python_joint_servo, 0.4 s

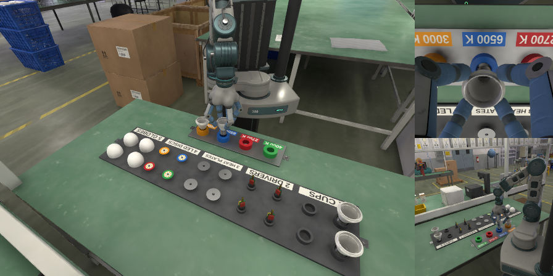R joints 96 -94 -7 140 0 46 -15, 279 -173 93, 0 0 -100, 97 23 0, 50, tips 0 -36 157, 35 0 157, 0 34 157, -35 0 157. Torso joints 537. Base. Camera 926 -265 575, -75 3 -66, 7 100 -3
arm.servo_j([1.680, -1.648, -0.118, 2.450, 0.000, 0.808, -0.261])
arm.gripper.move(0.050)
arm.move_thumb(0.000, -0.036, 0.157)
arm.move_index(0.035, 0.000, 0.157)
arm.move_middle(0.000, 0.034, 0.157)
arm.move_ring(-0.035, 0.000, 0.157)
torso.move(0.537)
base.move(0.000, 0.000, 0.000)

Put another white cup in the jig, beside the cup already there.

arm.servo_j([1.677, -1.649, -0.108, 2.462, 0.000, 0.787, -0.257])
arm.gripper.move(0.036)
arm.move_thumb(0.000, -0.028, 0.154)
arm.move_index(0.021, 0.000, 0.152)
arm.move_middle(0.000, 0.020, 0.152)
arm.move_ring(-0.021, 0.000, 0.152)
